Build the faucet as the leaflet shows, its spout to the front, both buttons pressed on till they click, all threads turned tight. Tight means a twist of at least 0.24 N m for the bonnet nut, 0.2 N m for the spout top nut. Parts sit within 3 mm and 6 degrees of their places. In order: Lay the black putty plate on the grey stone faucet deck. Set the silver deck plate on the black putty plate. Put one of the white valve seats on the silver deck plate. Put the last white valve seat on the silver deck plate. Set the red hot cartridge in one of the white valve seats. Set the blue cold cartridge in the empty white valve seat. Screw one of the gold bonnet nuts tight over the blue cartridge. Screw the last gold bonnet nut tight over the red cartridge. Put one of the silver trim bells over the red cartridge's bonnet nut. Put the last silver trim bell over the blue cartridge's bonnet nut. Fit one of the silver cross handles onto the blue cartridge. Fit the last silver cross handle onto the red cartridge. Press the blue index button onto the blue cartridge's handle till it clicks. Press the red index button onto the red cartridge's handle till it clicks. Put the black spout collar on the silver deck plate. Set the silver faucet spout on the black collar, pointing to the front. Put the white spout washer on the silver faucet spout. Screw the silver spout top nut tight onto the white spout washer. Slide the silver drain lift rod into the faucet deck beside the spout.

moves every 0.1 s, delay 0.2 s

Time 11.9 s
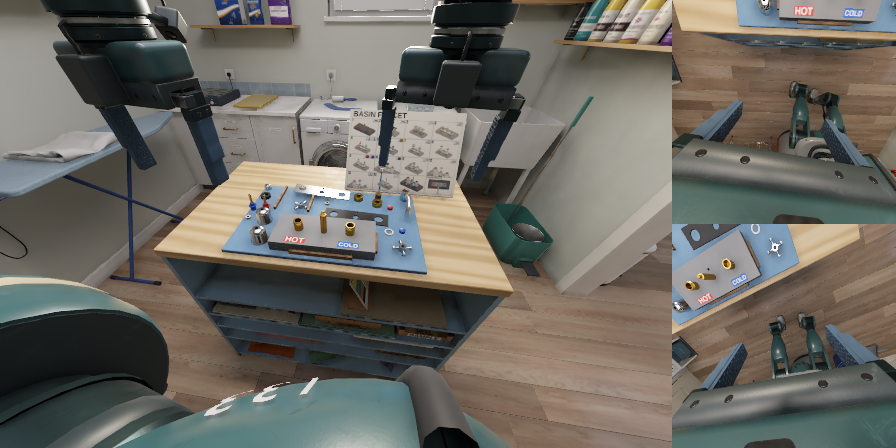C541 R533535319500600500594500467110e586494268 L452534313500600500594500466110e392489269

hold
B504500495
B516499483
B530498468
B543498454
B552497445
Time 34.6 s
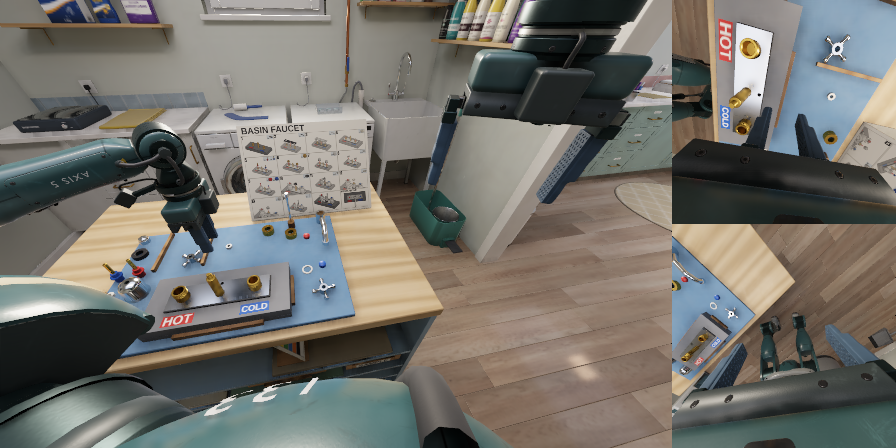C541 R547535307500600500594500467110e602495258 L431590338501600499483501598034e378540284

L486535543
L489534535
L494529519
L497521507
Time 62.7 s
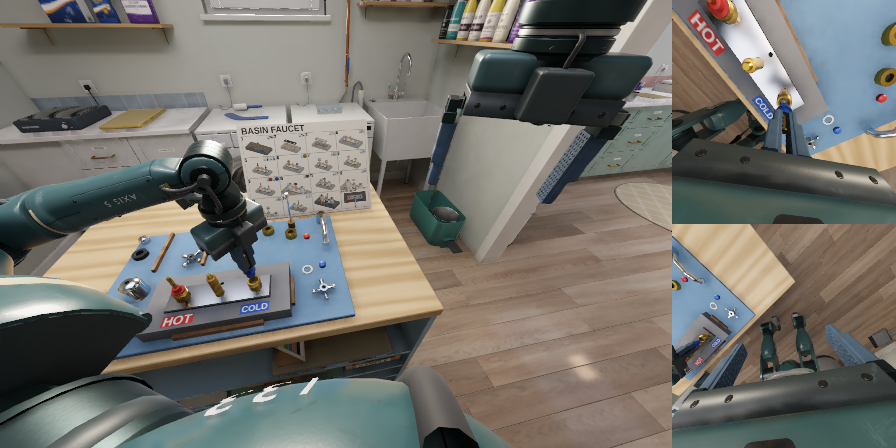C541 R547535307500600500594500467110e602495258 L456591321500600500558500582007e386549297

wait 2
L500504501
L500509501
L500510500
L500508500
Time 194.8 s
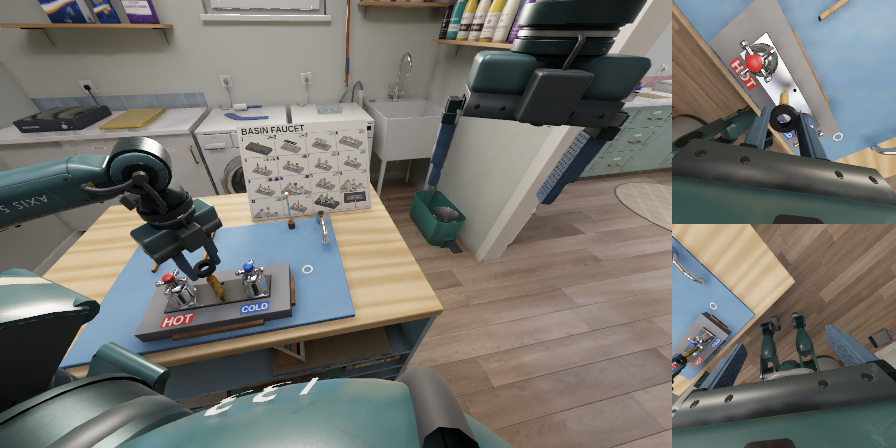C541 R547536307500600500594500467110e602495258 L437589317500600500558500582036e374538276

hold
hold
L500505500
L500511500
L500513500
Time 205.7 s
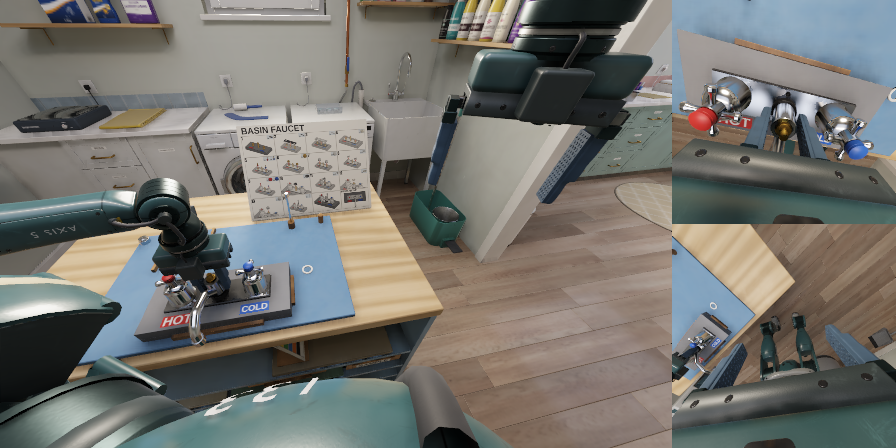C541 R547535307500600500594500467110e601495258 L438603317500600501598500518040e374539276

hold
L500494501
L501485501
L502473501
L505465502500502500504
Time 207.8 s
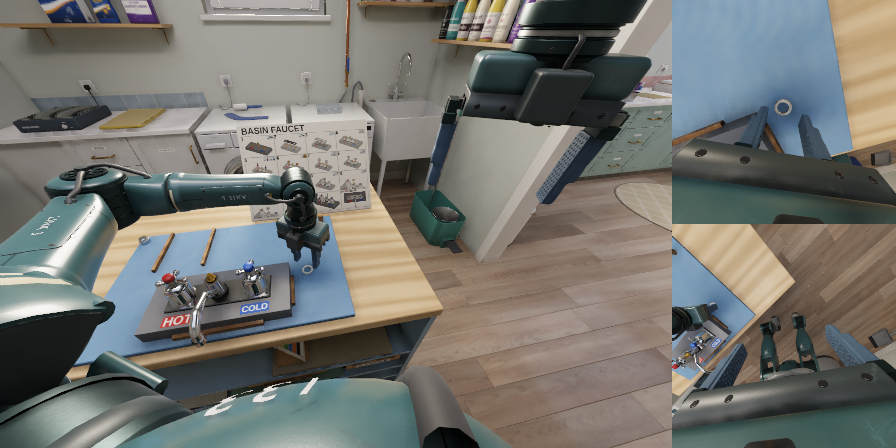C541 R547536307500600500594500467110e602495258 L483612340501600500590499457044e411548319

hold
hold
hold
L500505500
L500511500
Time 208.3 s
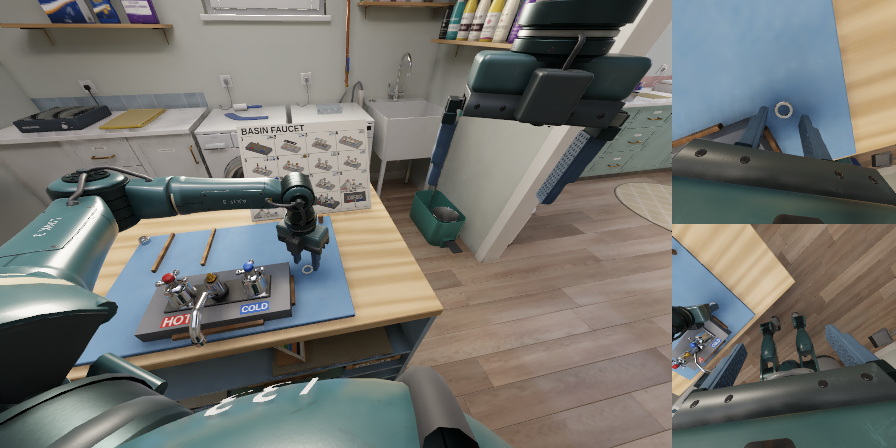C541 R547536307500600500594500467110e602495258 L483613340501600500590499457044e411549319

L500513500
L500512500
L500508500
hold
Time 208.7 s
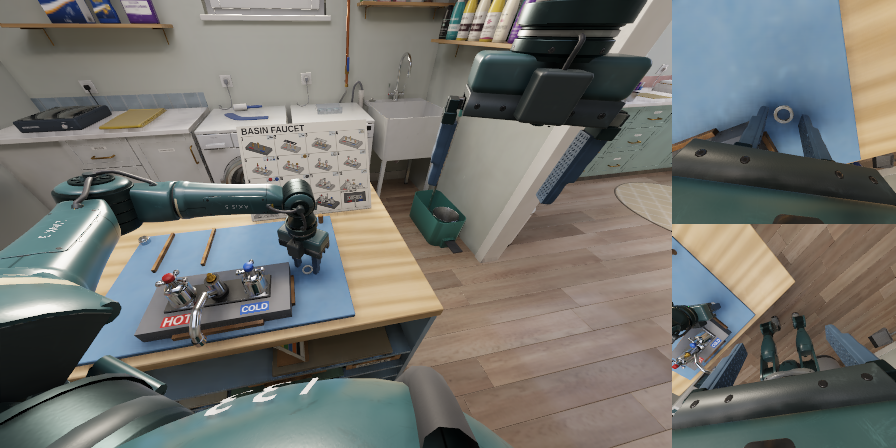C541 R547536307500600500594500467110e602495258 L483618340501600500590499457044e411551319

hold
L500500500500500500479
hold
hold
hold
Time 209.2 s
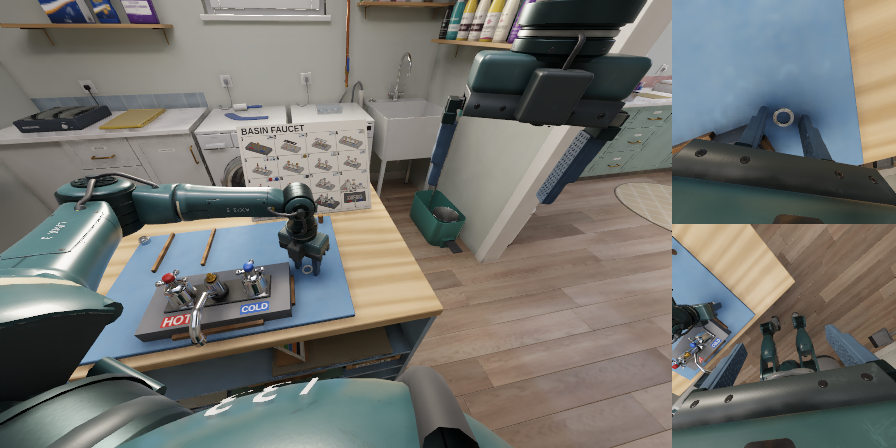C541 R547536307500600500594500467110e602495258 L483619340501600500590499457041e411551319

hold
hold
L500492500
L500483500
L500468500
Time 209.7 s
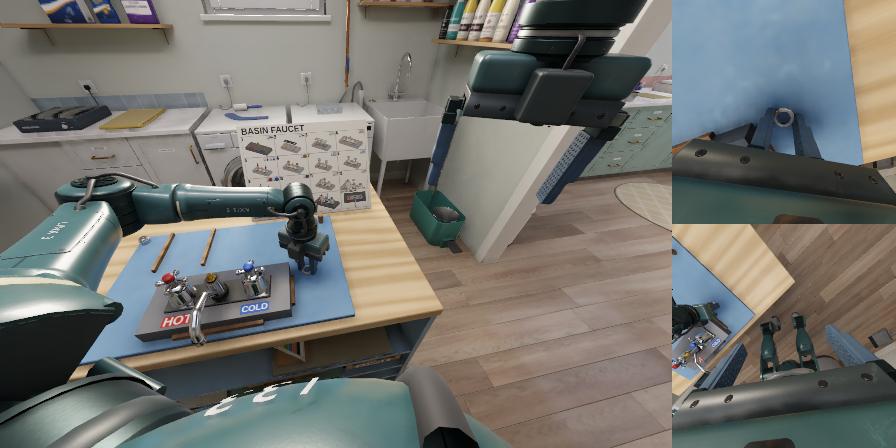C541 R547536307500600500594500467110e602495258 L483619340501600500590499457026e411551319

L499456499
L494447496499499500500
L486447492499498500500
L472457486500497500500
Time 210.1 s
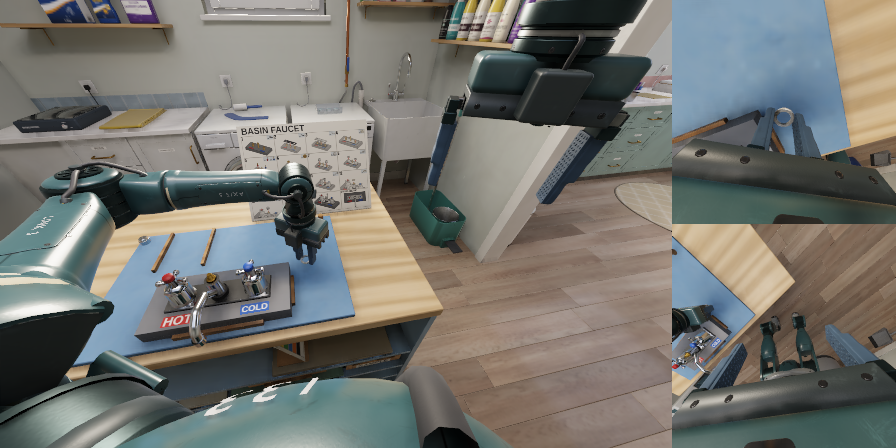C541 R547536307500600500594500467110e602495258 L483608340501600500590499457026e410546319

L458472479500496500500
L450485474499494500500
L446494472499494501500
L445499471500494501500
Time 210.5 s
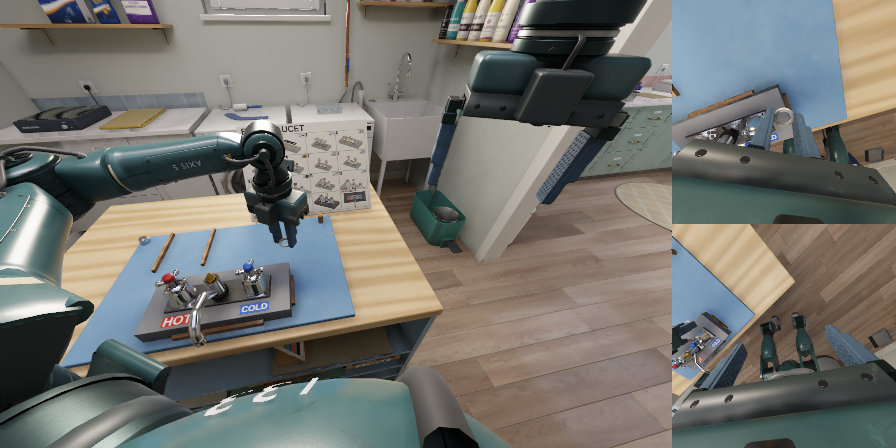C541 R547536307500600500594500467110e601495258 L471587334501600501592499461026e399540311

L448500472500494500500
L455502476499495500500
L466505482499496501500
L481510490
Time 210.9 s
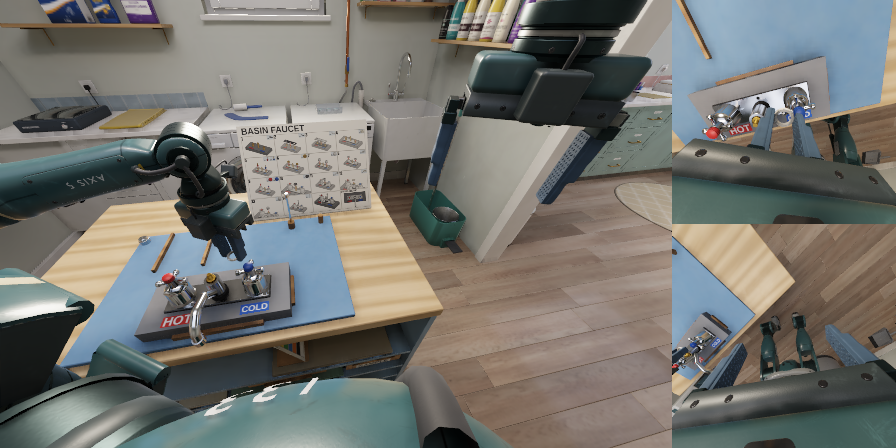C541 R547536307500600500594500467110e602495258 L447585322501600501595499470026e380539288

L492513497
L498509500
hold
hold
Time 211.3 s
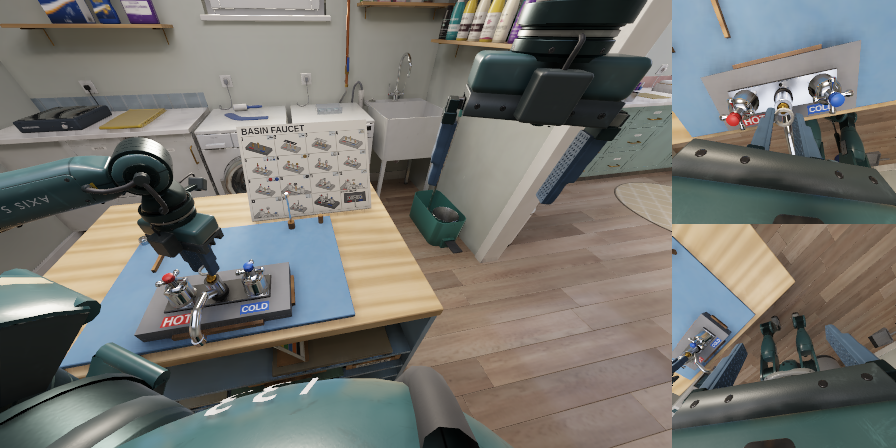C541 R547536307500600500594500467110e602495258 L438589317500600500596500473026e374538276

L500500500
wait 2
L500507500
L500514500
L500514500
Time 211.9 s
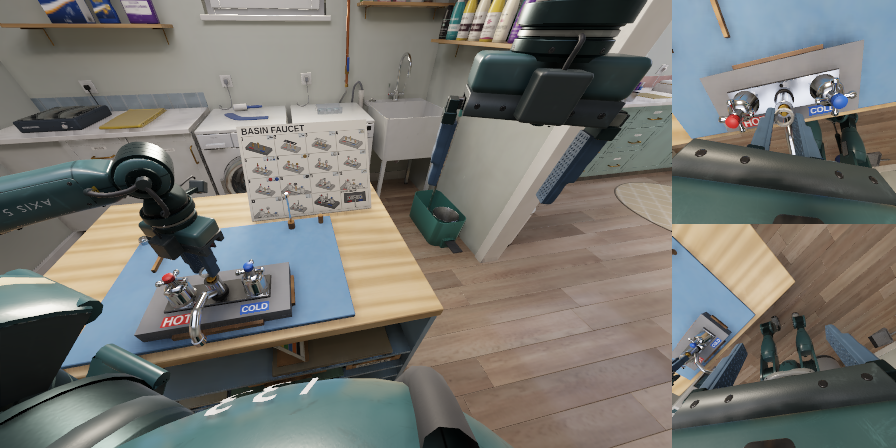C541 R547536307500600500594500467110e602495258 L437590317500600500596500473026e374538276

L500511500
L500506499
hold
hold
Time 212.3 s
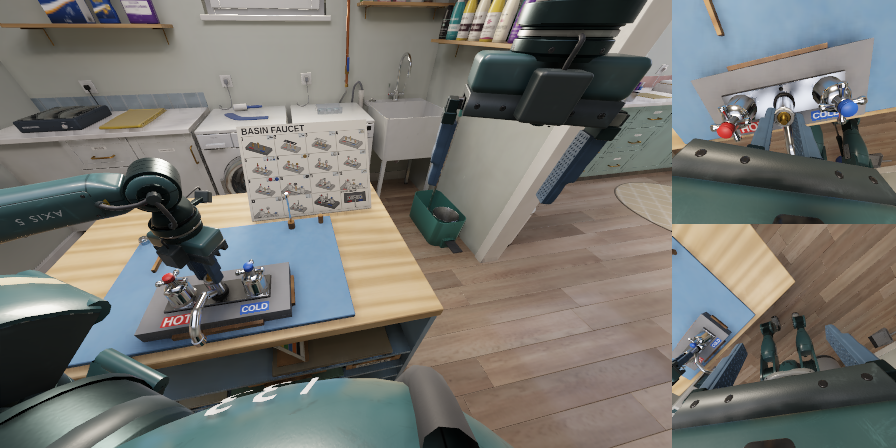C541 R547536307500600500594500467110e601495258 L438596317500600500596500473026e374538276

hold
L500500500500500500510
hold
hold
hold
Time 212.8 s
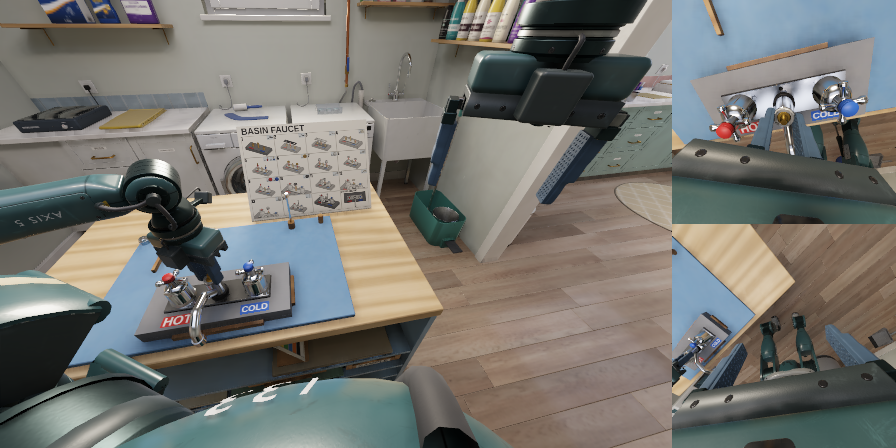C541 R547536307500600500594500467110e602495258 L438595317500600500596500473030e374538276

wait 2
L500493500
L498484501500499500506
L493477505500495499500
L485476510500489500500
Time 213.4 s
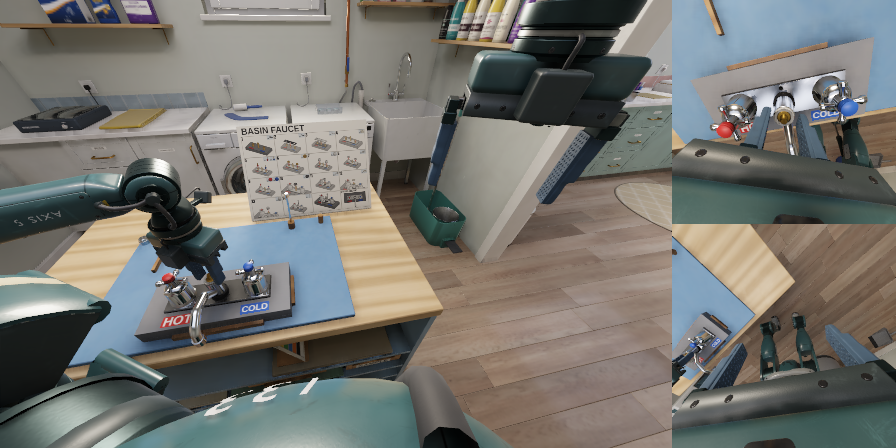C541 R547536307500600500594500467110e602495258 L437594317500600500596500473036e374538275

L472487518500480500500e496502490
L460503525500473500500e495503486
L452512530500468500500e496501488
L450515532500466500500e498500494
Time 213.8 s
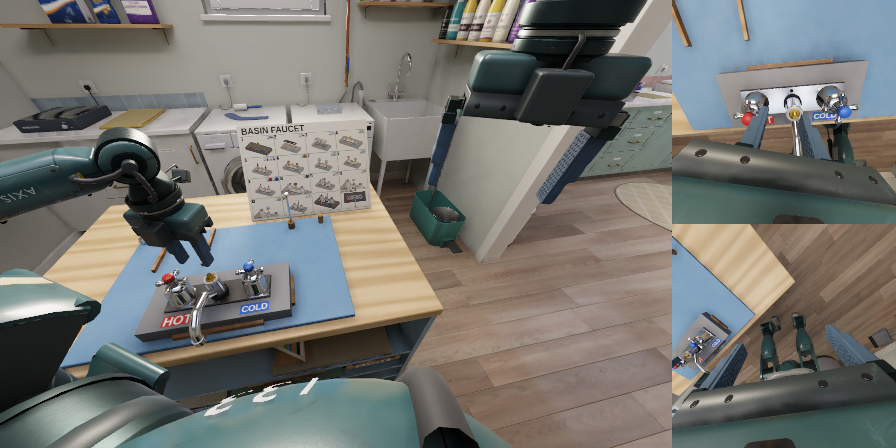C541 R547535307500600500594500467110e601495258 L430586321501600500600499491042e373538272

L449516532500465501500e500500500
L449517532500465501500e501500505
L449517532500465501500e502501510
L449516532500465501500
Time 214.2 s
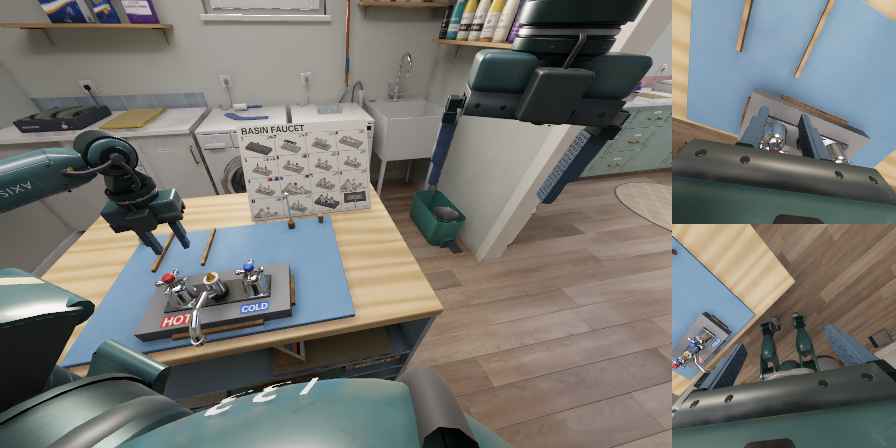C541 R547535307500600500594500467110e601495258 L409592335501600500591499541042e373539269

L450516533501465500500
L450516533501465500500
L449516533500465501500
L451516532500465501500
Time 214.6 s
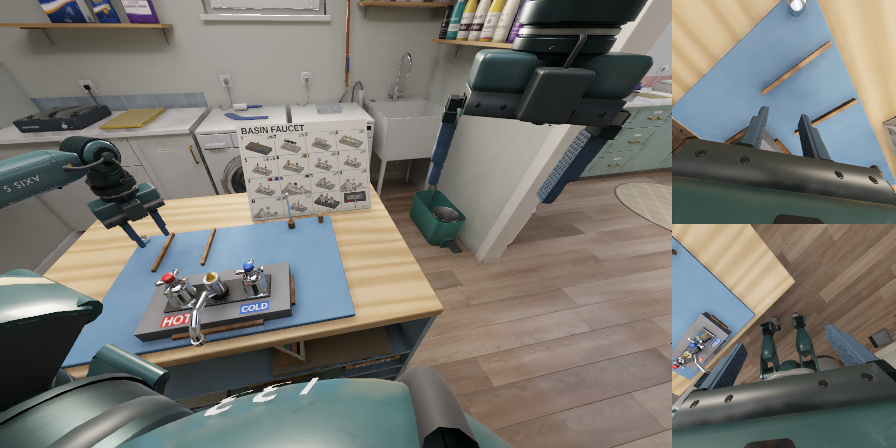C541 R547535307500600500594500467110e601495258 L387599350501600500557499582042e374539276

L458514528501470501500
L465512523501476501500
L479511515501485501500
L491510507500493501500
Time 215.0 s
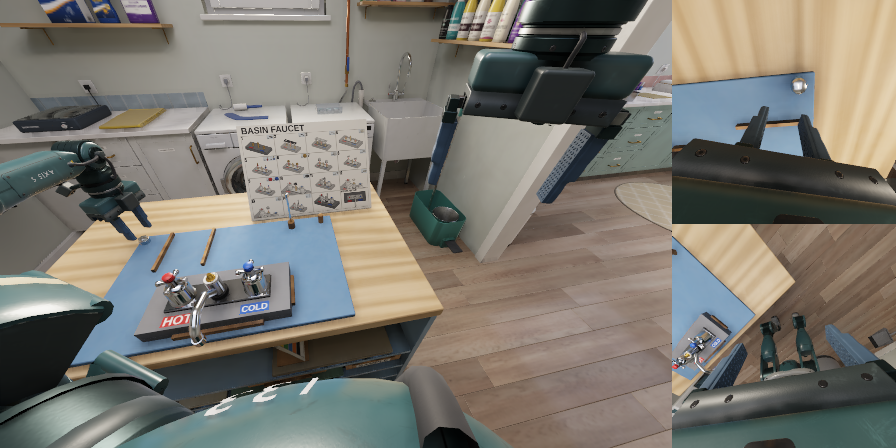C541 R547535307500600500594500467110e602495258 L366605363501600500510500599042e381541290

L497507503
hold
hold
hold
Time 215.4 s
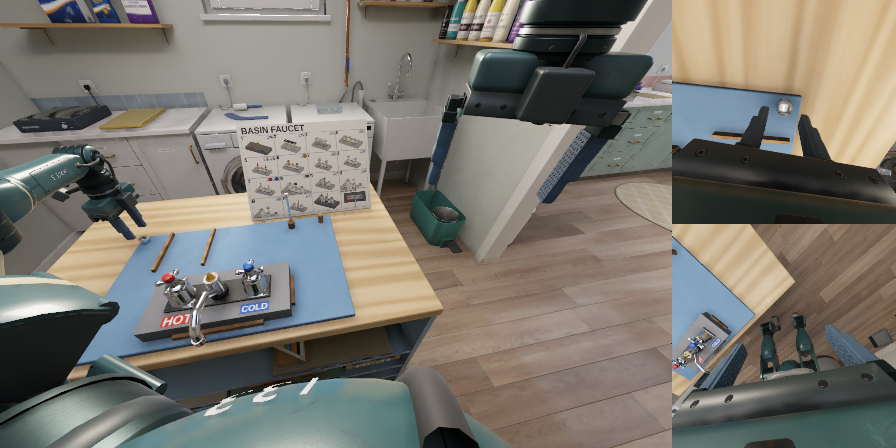C541 R547535307500600500594500467110e601495258 L359609367501600500495500600042e386544298

hold
hold
L500505500
L500510500
L500515500
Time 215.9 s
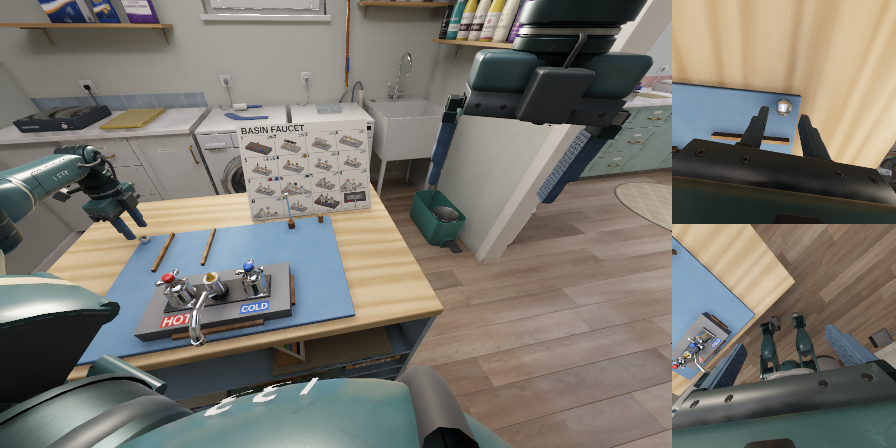C541 R547535307500600500594500467110e601495258 L360609367501600500496500600042e386544298

L501518499
L501516499
L500511500
L500505501
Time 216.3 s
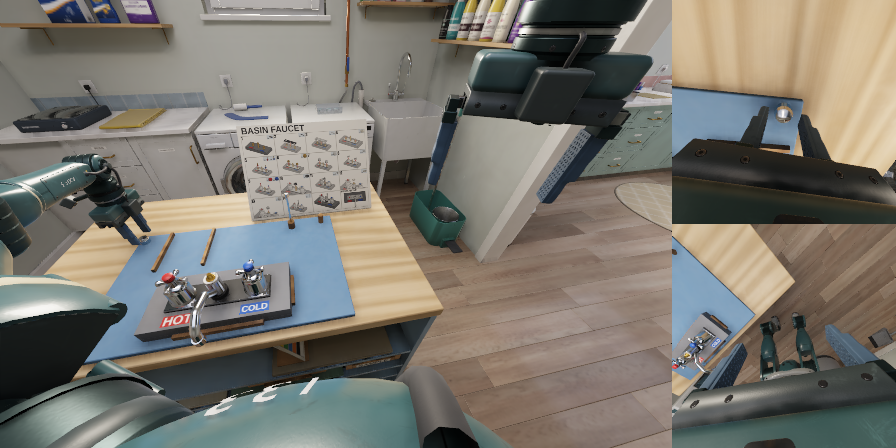C541 R547535307500600500594500467110e601495258 L360615367501600500496500600042e387546299

L500502500
hold
hold
L500500500500500500476
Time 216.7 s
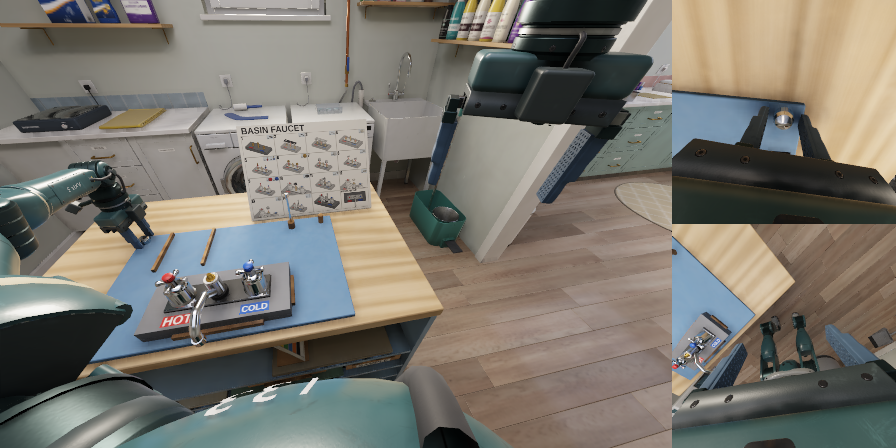C541 R547535307500600500594500467110e601495258 L360618367501600500496500600042e388547299

hold
hold
hold
hold
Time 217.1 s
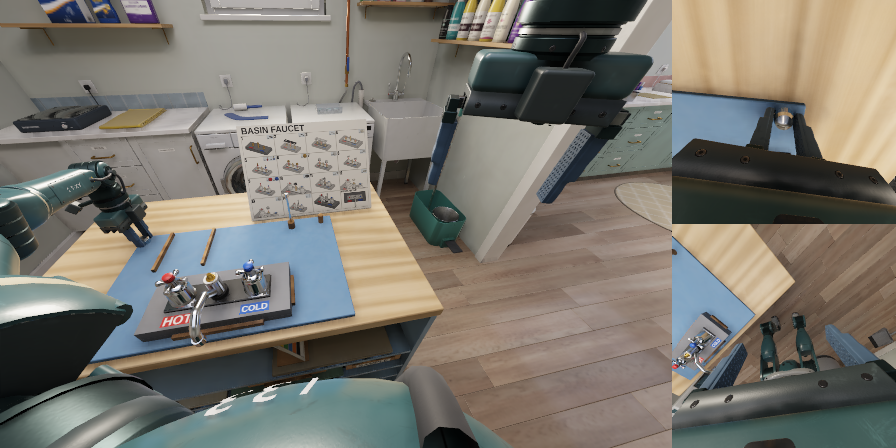C541 R547535307500600500594500467110e601495258 L360618367501600500496500600026e388547299

hold
hold
L500500500500500500490
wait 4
L501495499500499500500
L503490498500496500500
L509488494500489500500
L517488489500480500500
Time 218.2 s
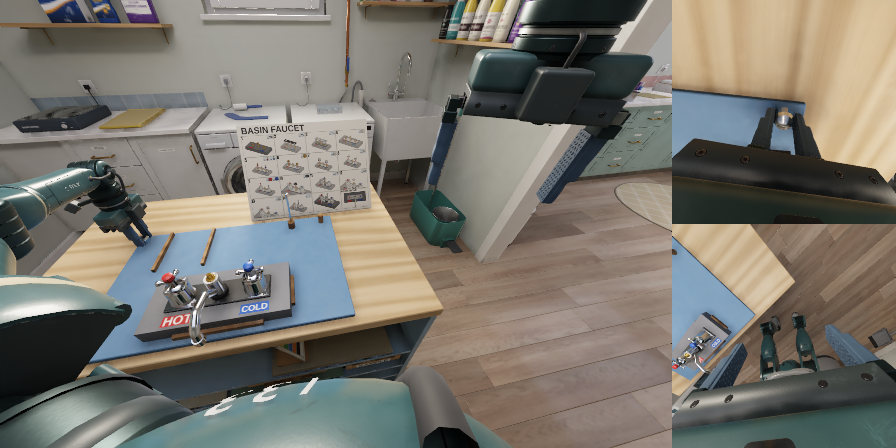C541 R547535307500600500594500467110e601495258 L360617367501600500494500600026e387547299

L525488484500470500500
L531486480500463500500
L534484478500460500500
L536483478500458500500
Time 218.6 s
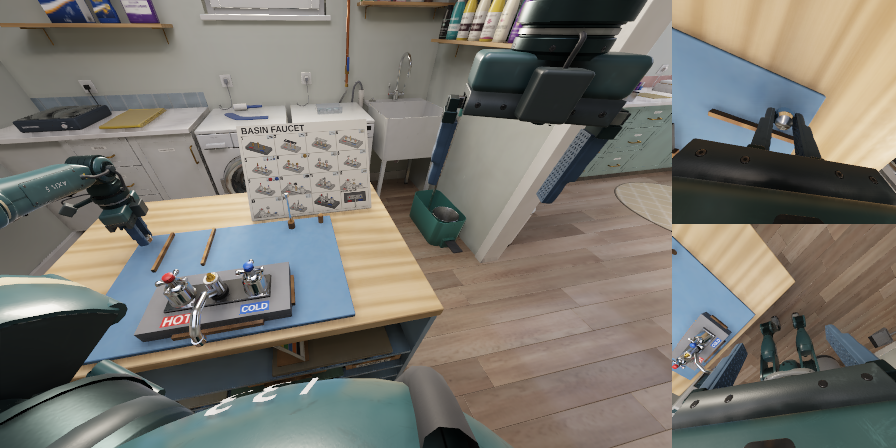C541 R547535307500600500594500467110e601495258 L369612361500600500460500591026e381543290

L537483478500457500500
L536483478500458499500
Re500500501 L535483477500458499500e494499483
L536483478500458499500
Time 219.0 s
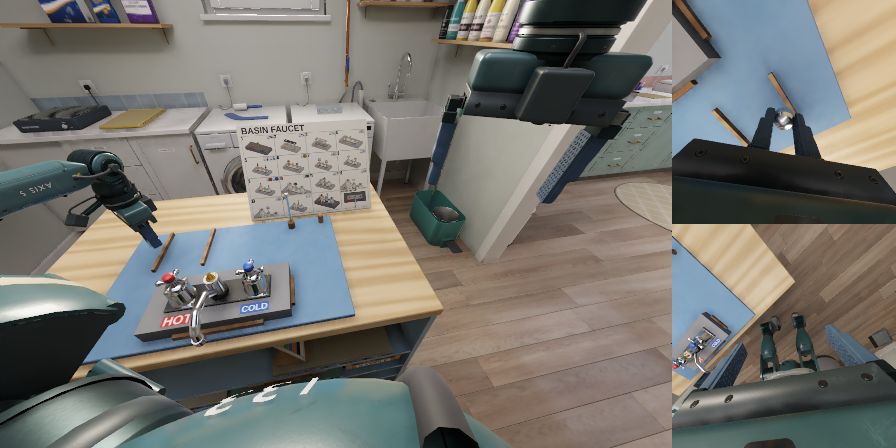C541 R547535307500600500594500467110e601495258 L384604351499600501413499550026e375539278

L536484478499458499500
L536484477499458500500
L535483478500458500500
L536483478500457499500
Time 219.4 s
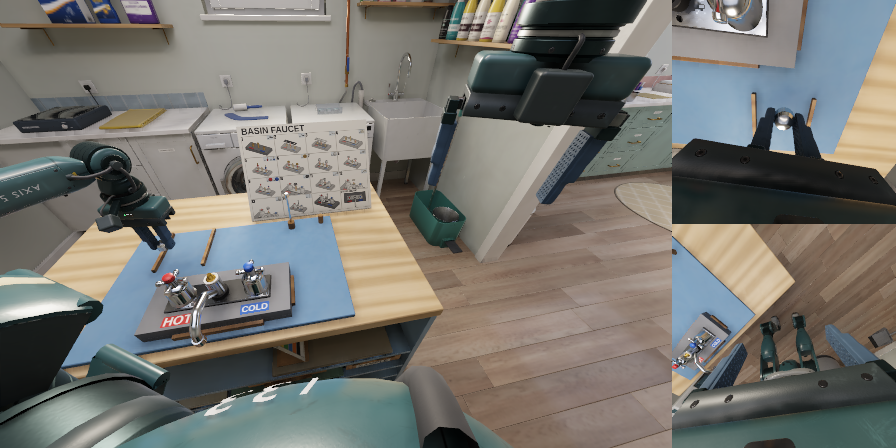C541 R547536307500600500594500467110e602495258 L400597341500600501401500489026e373539271

L536484478499458499500
L536484478499458499500
L536483478500457500500
L536483478500458500500
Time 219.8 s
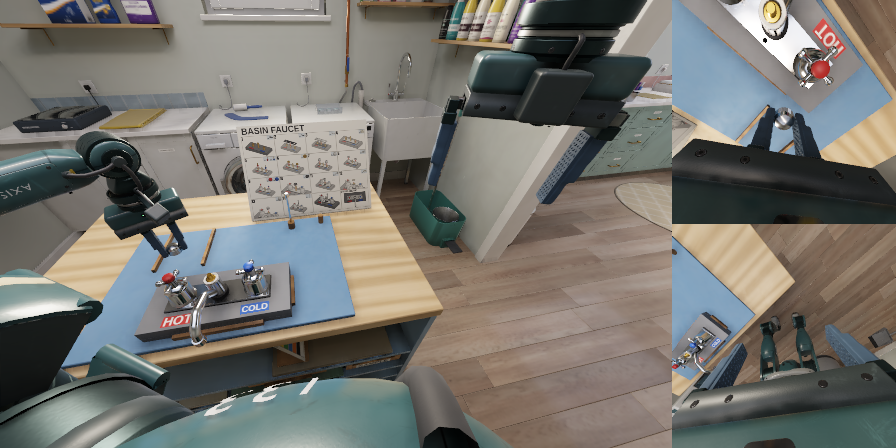C541 R547536307500600500594500467110e602495258 L415590331500600500427500432026e372538269

L535485479500459499500
L532489480500462499500
L526500484499469499500
L518511489499478500500
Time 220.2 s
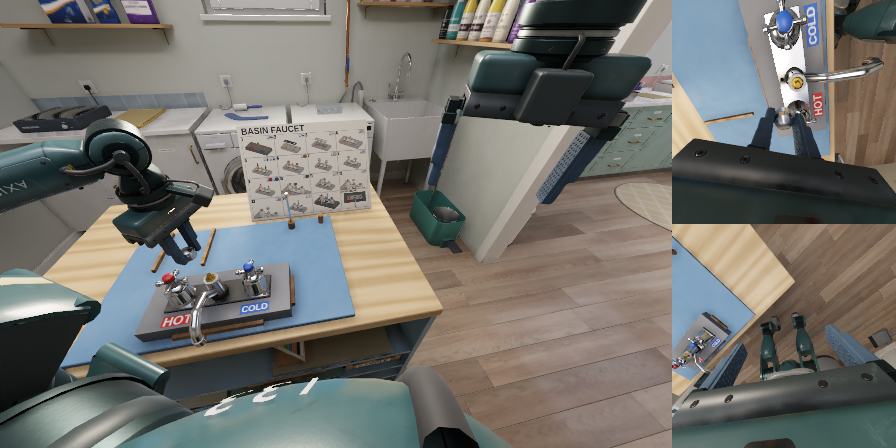C541 R547536307500600500594500467110e602495258 L431583321500600501481501402026e373538272

L510516494500488500500
L504515498500495499500
L500509500
hold
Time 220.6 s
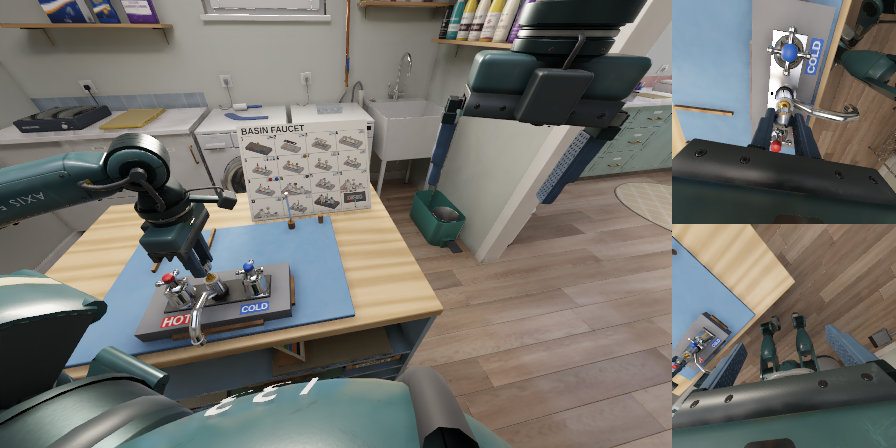C541 R547536307500600500594500467110e602495258 L437588316500600500508500400026e374538276

L500500500
hold
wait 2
L500504500
L500508500
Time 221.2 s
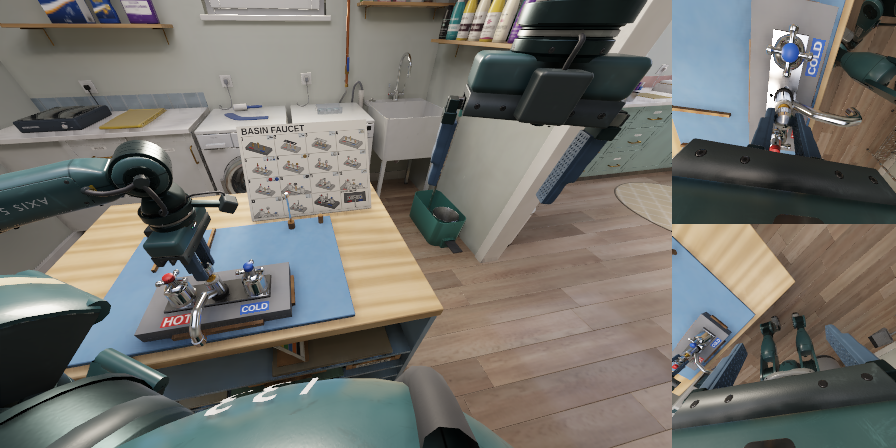C541 R547536307500600500594500467110e602495258 L437589317501600500509500400026e374538275

L500509500
L500508500
L500505500
hold
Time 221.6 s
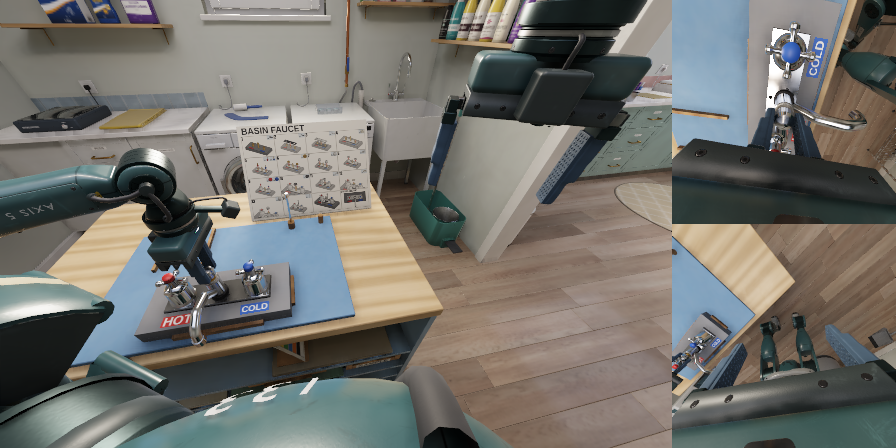C541 R547536307500600500594500467110e602495258 L437592317501600500509500400026e374538275

hold
L499500500500512500500
L499500500500526500500
L499500500500538501500
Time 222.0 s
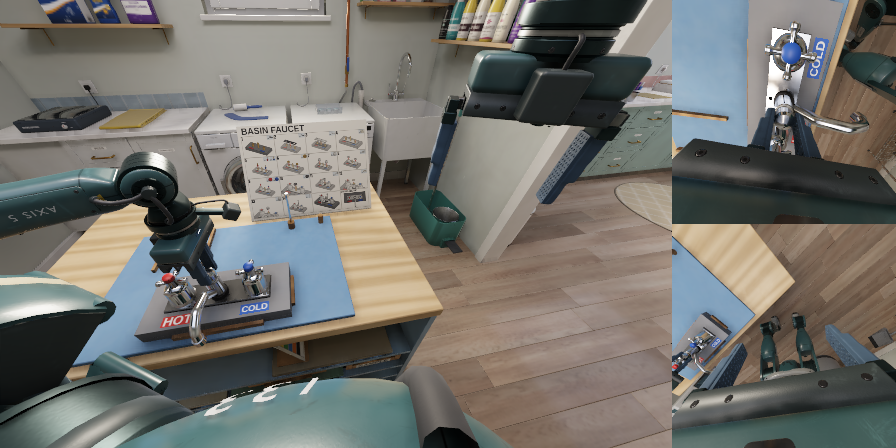C541 R547536307500600500594500467110e602495258 L437593317501600500507500400026e374538275

L499500500500546500500
L499500500500550500500e500503501
L499500500500551500500
L499500501500552500500
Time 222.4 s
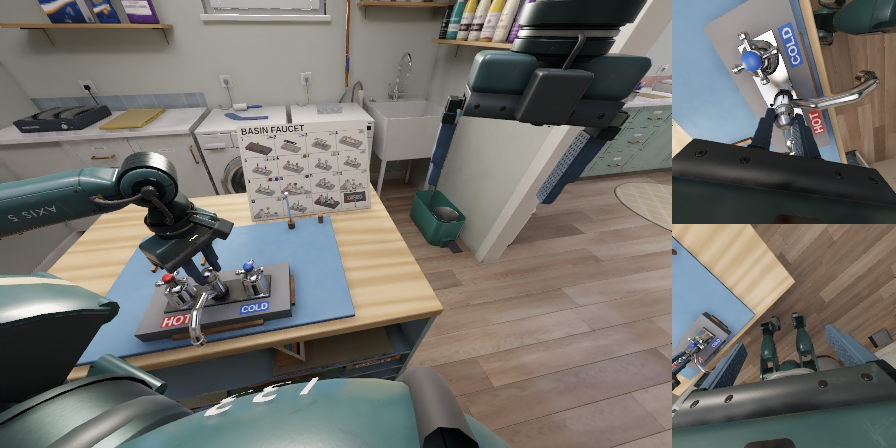C541 R547536307500600500594500467110e602495258 L437593317501600500449500414026e374538275

L500500501500551500500
L500500501500551500500
L500500501500551500500
L500500501500551500500
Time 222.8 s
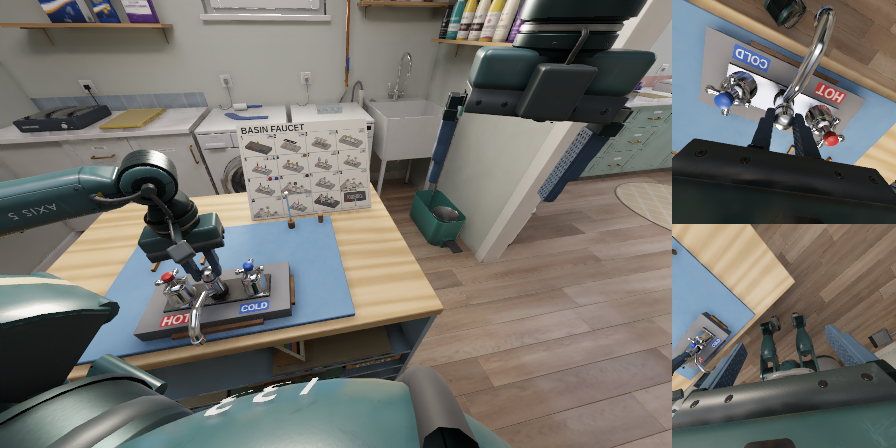C541 R547535307500600500594500467110e601495258 L437592317501600499403500476026e374538276

L500500501500551500500
L500500501500552500500
L500500500500551500500
L500500500500551499500
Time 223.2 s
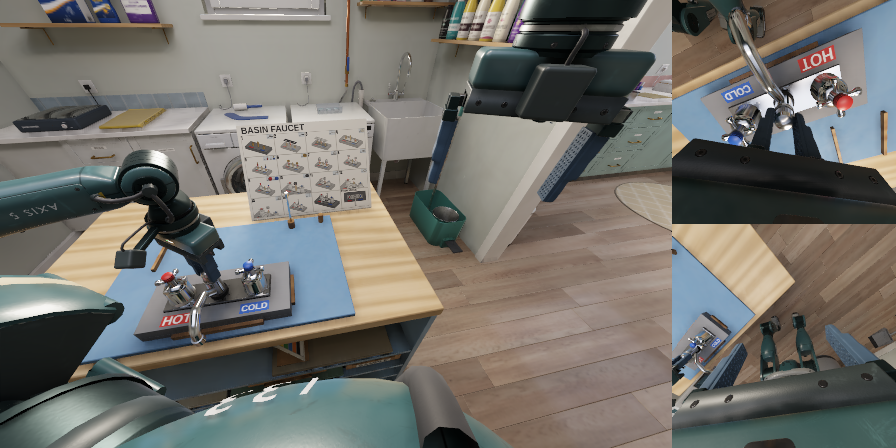C541 R547535307500600500594500467110e601495258 L437592317500600499414500551026e374538276

L500500500500551499500
L500500500500552500500
L500500500500552500500
L501500500500552499500
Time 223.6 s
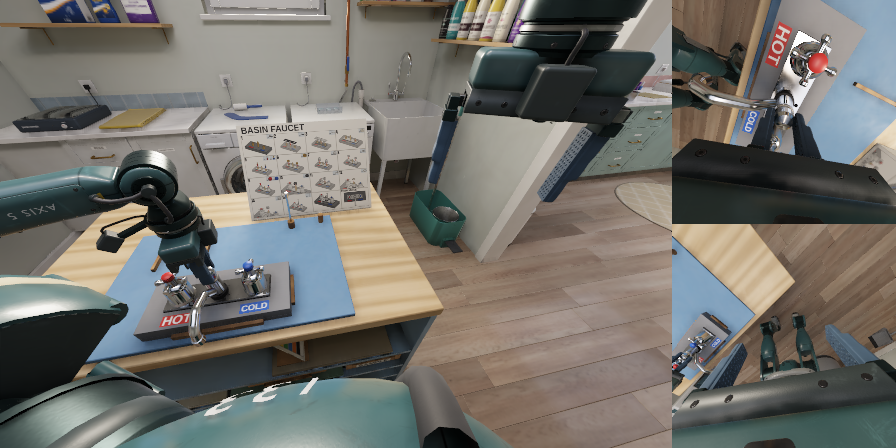C541 R547535307500600500594500467110e601495258 L437592317500600500475500597026e374537276

Re501500500 L500500500500551500500e500504501
L500500500500551500500
L500500500500551500500
L500500500499551500500
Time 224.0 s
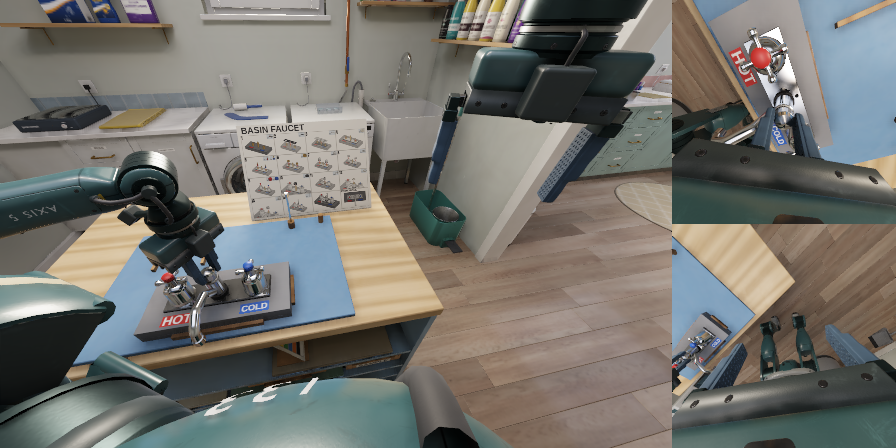C541 R547535307500600500594500467110e601495258 L437593317500600500550500586026e374538276

L500500500499551500500
L500500500500551500500
L500500500500551500500
L500500500500552500500
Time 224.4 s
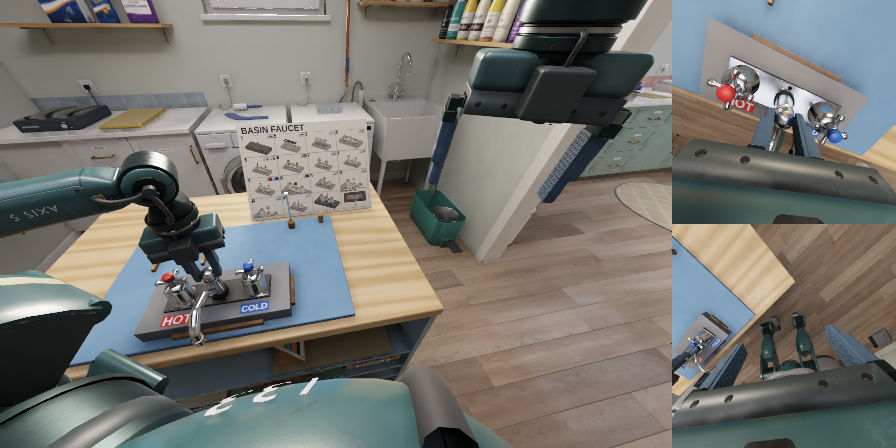C541 R547535307500600500594500467110e602495258 L437593317500600500596500526026e374538276

L500500500500551500500
L500500500500541500500
L500500500500530500500
L500500500500517500500
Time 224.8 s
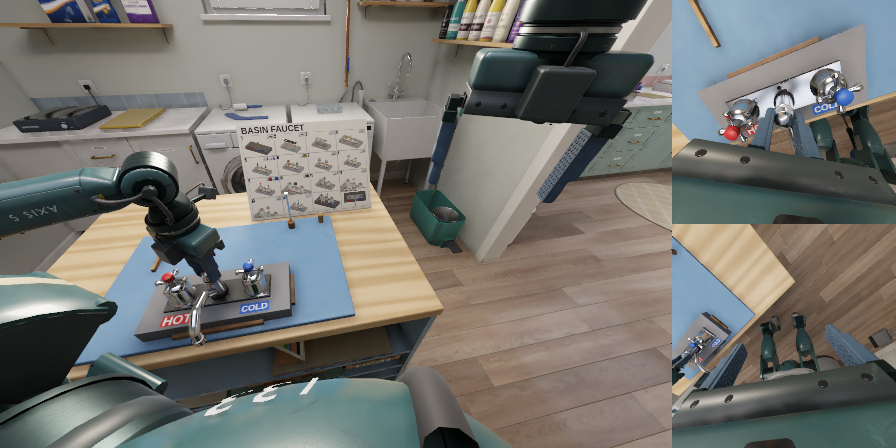C541 R547535307500600500594500467110e602495258 L437593317500600500588500453026e374538276

L500500500500506500500
hold
hold
L500500500500500500510
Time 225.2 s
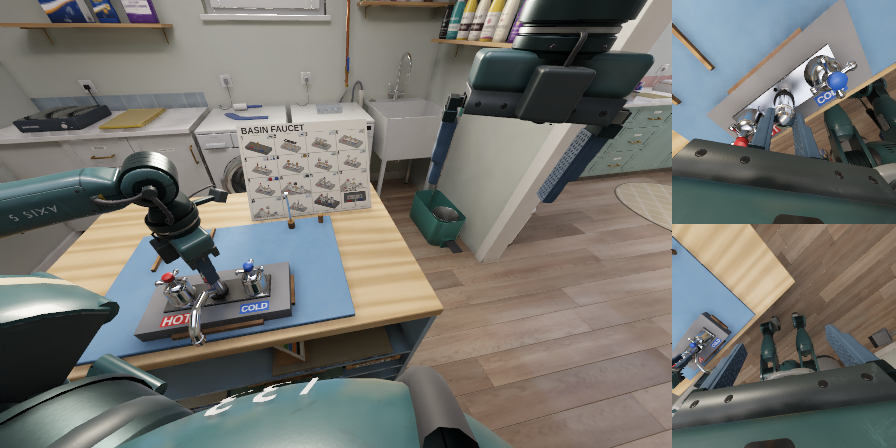C541 R547535307500600500594500467110e602495258 L437593317500600500576500435026e374538276

L500500500500500500509
hold
hold
L500500500500494500500
L500500500500482500500
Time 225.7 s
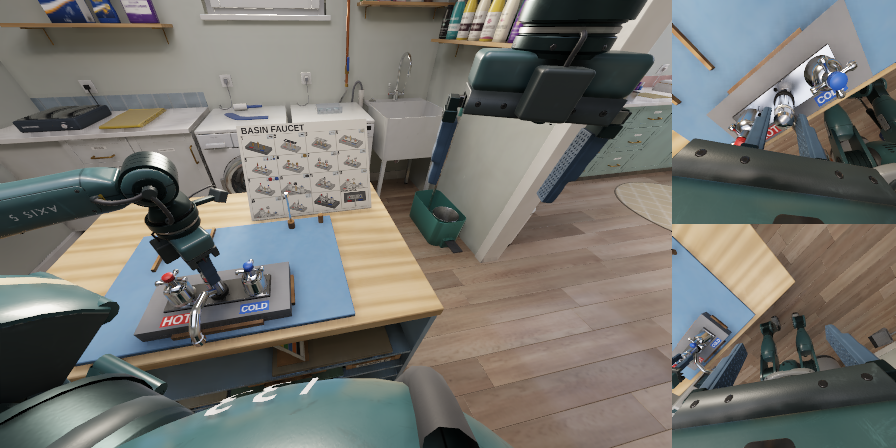C541 R547535307500600500594500467110e602495258 L437593317500600500576500435035e374538276

L500501500500468500500
L500501500500457500500
L500500500500450500500
L500499500500448500500
